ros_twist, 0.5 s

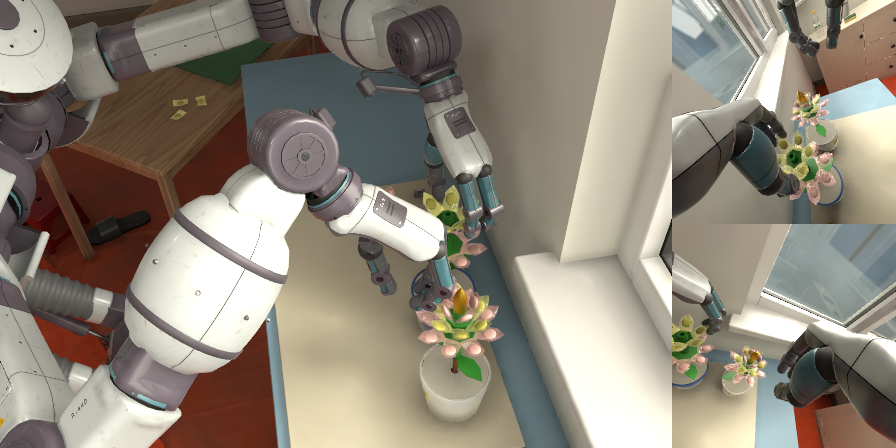R 766 -373 362, 0 0 -100, 97 -26 0, 19, tips 21 39 153, 30 77 155, 5 78 155. L 853 -167 287, 2 -5 -100, -50 86 -5, 68, tips 21 -12 153, 30 -103 155, 6 -97 155. Camera 745 -969 1100, -6 69 -72, 100 2 -7

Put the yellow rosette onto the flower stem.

right_twist: {linear: {x: 0.000, y: 0.000, z: 0.000}, angular: {x: 0.00, y: 0.00, z: 0.00}}
right_gripper: {position: 0.019}
right_thumb: {thumb_x: 0.000, thumb_y: 0.000, thumb_z: 0.000}
right_index: {index_x: 0.000, index_y: 0.000, index_z: 0.000}
right_middle: {middle_x: 0.000, middle_y: 0.000, middle_z: 0.000}
left_twist: {linear: {x: -0.001, y: 0.000, z: -0.005}, angular: {x: 0.00, y: 0.00, z: 0.00}}
left_gripper: {position: 0.053}
left_thumb: {thumb_x: 0.000, thumb_y: 0.000, thumb_z: 0.000}
left_index: {index_x: 0.000, index_y: 0.000, index_z: 0.000}
left_middle: {middle_x: 0.000, middle_y: 0.000, middle_z: 0.000}
